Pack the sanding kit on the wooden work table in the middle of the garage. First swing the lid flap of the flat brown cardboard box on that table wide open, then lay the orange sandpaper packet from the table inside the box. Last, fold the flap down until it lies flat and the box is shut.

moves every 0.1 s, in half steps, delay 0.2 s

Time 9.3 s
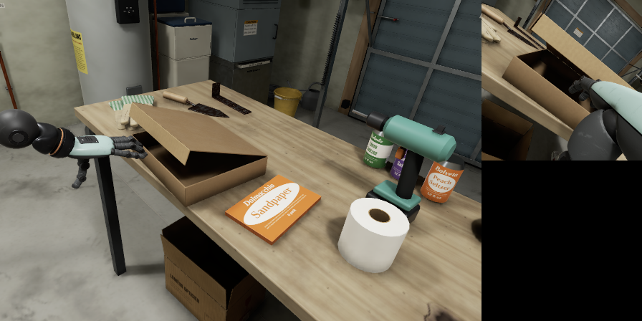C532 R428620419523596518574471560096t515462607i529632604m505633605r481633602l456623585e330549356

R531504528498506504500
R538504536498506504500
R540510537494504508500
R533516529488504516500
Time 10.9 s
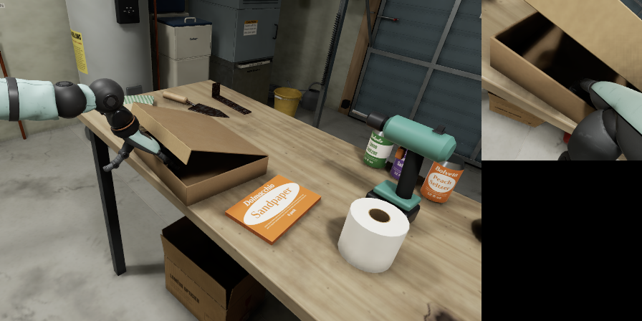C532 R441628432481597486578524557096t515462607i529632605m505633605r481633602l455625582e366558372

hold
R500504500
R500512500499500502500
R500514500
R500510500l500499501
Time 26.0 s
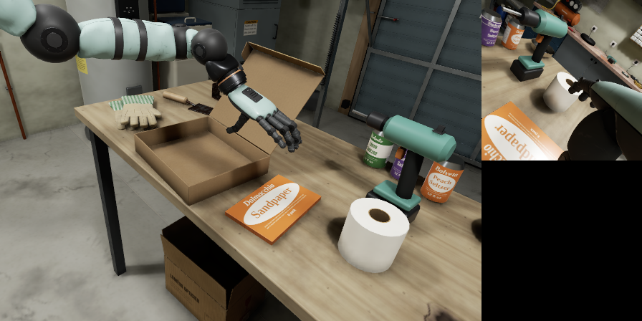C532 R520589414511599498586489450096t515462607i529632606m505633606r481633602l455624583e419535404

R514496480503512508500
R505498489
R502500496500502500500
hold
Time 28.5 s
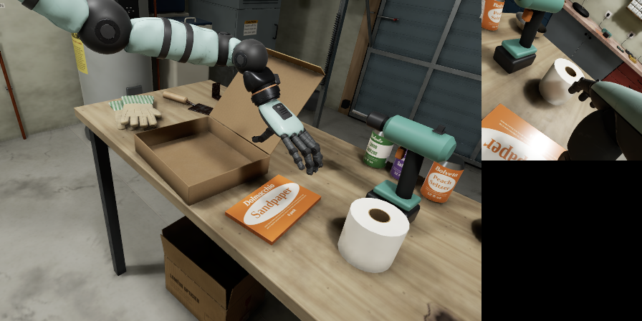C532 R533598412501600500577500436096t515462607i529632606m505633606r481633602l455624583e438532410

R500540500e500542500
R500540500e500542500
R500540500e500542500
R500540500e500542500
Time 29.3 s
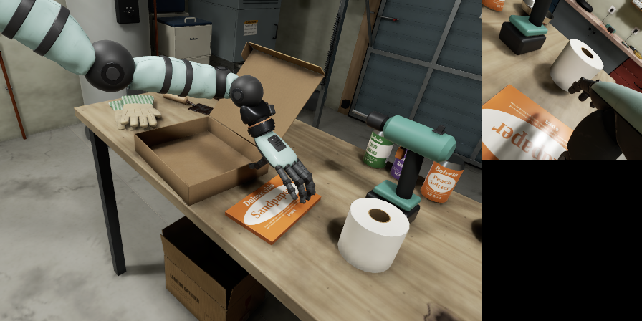C532 R533617412501600500577500436096t515462607i529632606m505633606r481633602l455624583e438551410

R500540500e500540500
R500536500e500538500
R500526500e502538501
R500514500e502526501
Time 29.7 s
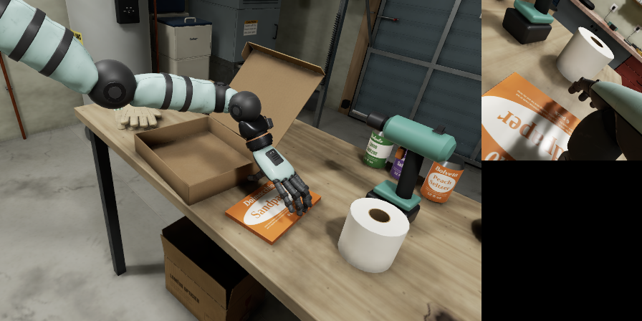C532 R533627412501600500577499436096t515462607i529632606m505633606r481633602l455624583e438562410

hold
hold
hold
hold
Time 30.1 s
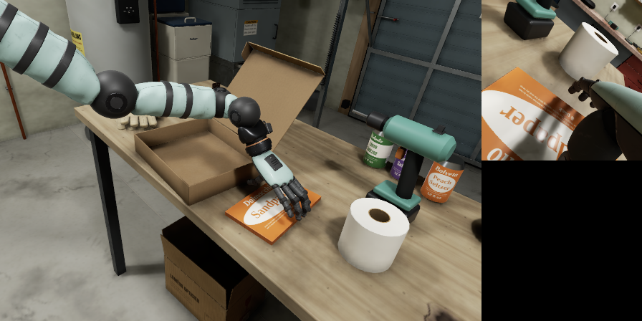C532 R533628412501600500577500436096t515462607i529632606m505633606r481633602l455624583e438566410

hold
R506512501501500503500
R510522503
R506526501
R499530502i500498502m500498502r500498502
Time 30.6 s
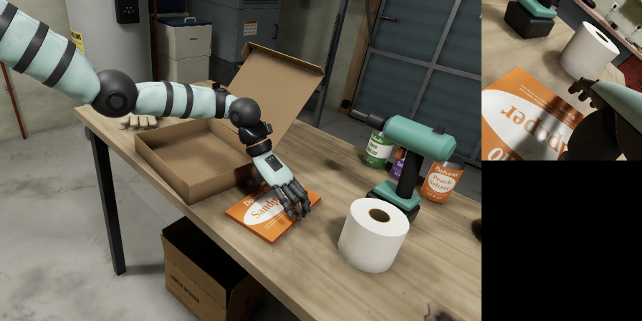C532 R533630412500600500577500436096t515462607i529632606m505633606r481633602l455624583e439565411

R500518500t500502502i500497502m500499501l500499501
Rt500505504i500495503m500498501r500496503l501498503
R500498500t500509507i500494504m500498501
R498498499t500508506i500496503r501495505l501496505
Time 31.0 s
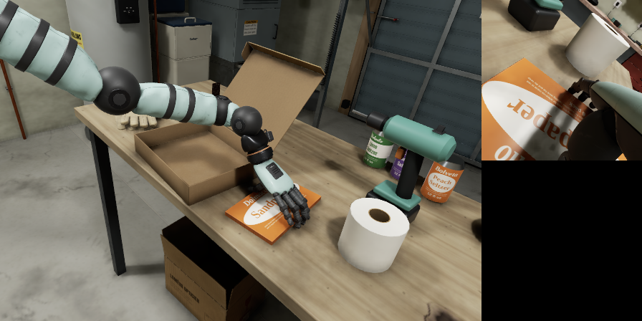C532 R534635412499600501577501436096t515462607i529630607m505632607r481631604l455624583e440564410

R500498500t500503502i500499500
R501498498i500497502m500498501r501495504l501496505
Rr500498501
Rm500499501
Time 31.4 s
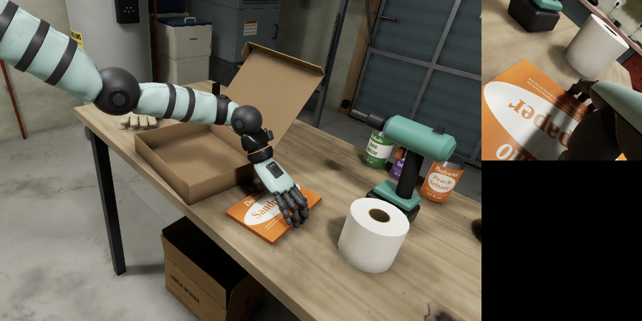C532 R534634412499600501577501436096t515466610i528627609m505630608r482627608l456620588e440564410

Rt500503502
hold
Rm500499501l500499501
Rt500503502i500497502
Ri500497502
Ri500497502
Rt500504503i500497502m500499501
R495500496500498500500i500497502
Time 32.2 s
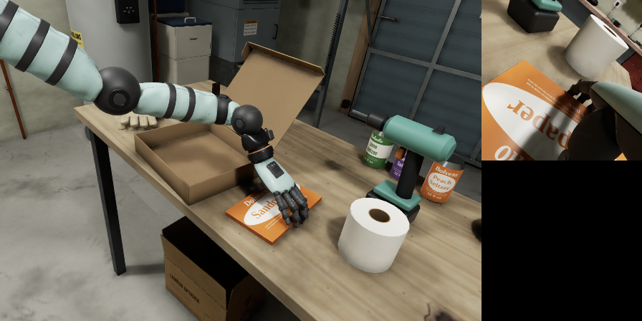C532 R534634412499600501577501436096t515466609i528626610m505627610r482625609l457616592e440564410

R491500491500492500500i500497502
R488502483500486500500i500497502l500499501
R486502478500482500500t499504502i500496502
R483502472498476499500i500496502m500499501
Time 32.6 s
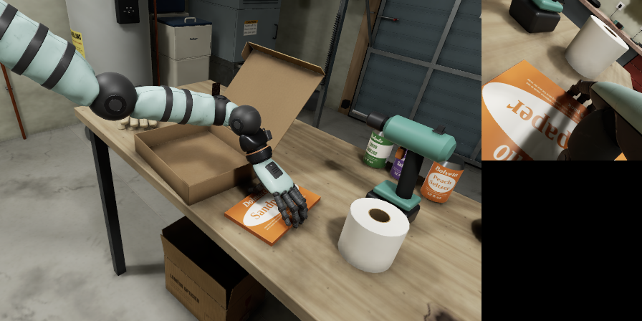C532 R533634411499600501580501439096t515467610i528625611m505626611r482625609l457616592e438566409

R478502467498472499500i500497502
R475502464500470500500i500497502
R475504464500468500500i500496502
R476504462500468500500t498504503i500496503l500499501
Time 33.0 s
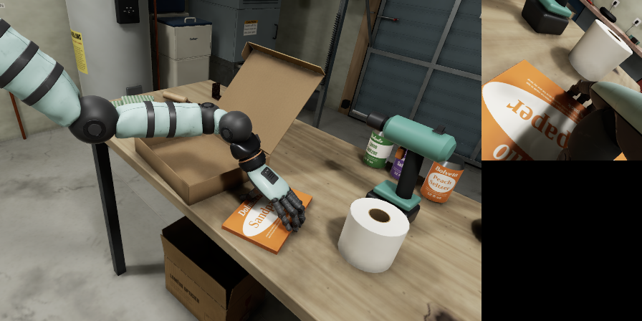C532 R529634404499600500591501458096t515467610i528625611m505626612r482625609l457615593e428579399

R476502462501468498500
R474502461501468498500
R474502463500468500500t498505503i501494503m500497502l500499501
R475502464500466500500
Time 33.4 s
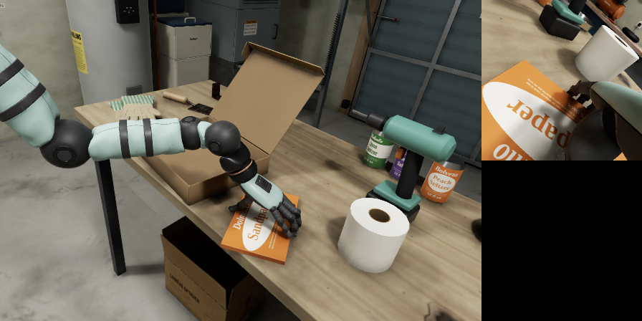C532 R523634396499600500598501481096t515467610i528625611m505626612r482625609l457614594e417588389

R476502462501468498500i501495503l500499501
R475504464501470498500
R476504466502470501500t499506503i501496502
R476504466502470501500i501495502
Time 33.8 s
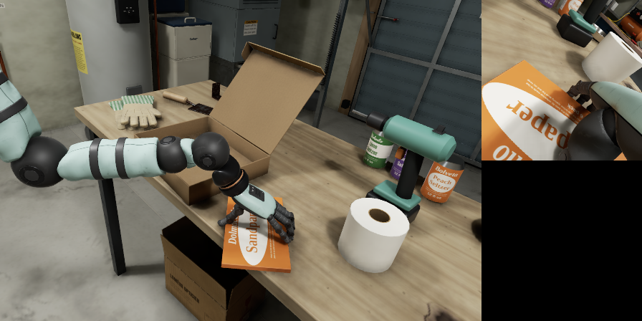C532 R519633389500600499600500502096t515468610i528625612m505625613r482625609l458613595e411591382

R477504465502472501500t499505503i501495502
R479504470502476501500i501495503
R484504474502480501500i501495503m500497501
R486504482502484501500i501495503
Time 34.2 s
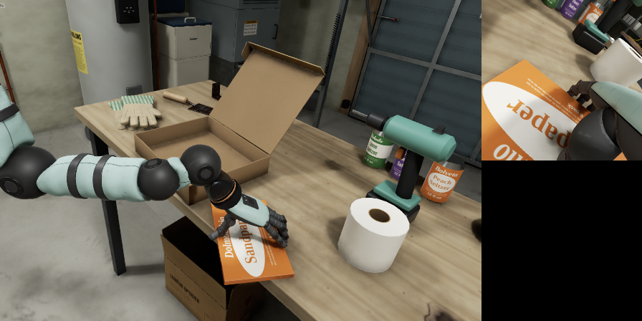C532 R514633382499600499597501524096t515469611i528625611m505625613r482625609l458613595e409592373

R491504487502488501500i501495503
Rt499504502i501495503
Ri501495503m500497502
R498502499i501495503
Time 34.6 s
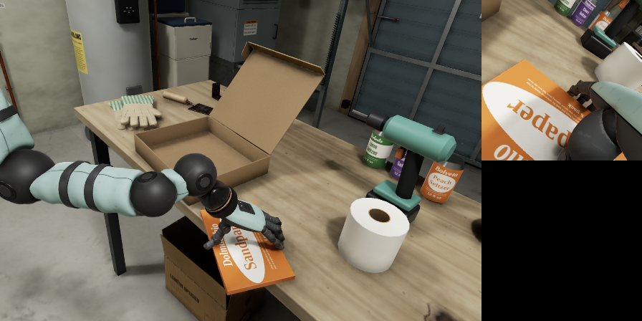C532 R512634379500600499594501534096t514469611i528625611m505625613r482625609l458613595e411591369

Ri501495503
Rt500503502i501496502
Rt500501501i500498501m500499501
Rt500499500i500501500m500500499
Rt500499499i500501499m500501499r500501499l500501499
R500502500t500499499m500501499r500502499
Rt500498499i500501499m500501499r500502498l500502498
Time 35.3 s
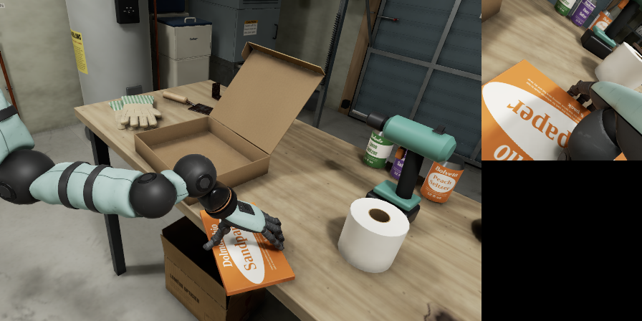C532 R512633378499600500594501534096t514468611i528626611m505626613r482625609l458613595e411591368

Rt500497498i500502498m500503498r500503497l499504497
Rt500494496i501506494m500506495r499506495l499506494
Rt501496497m500506494r499506495l498508492
Rl498509490
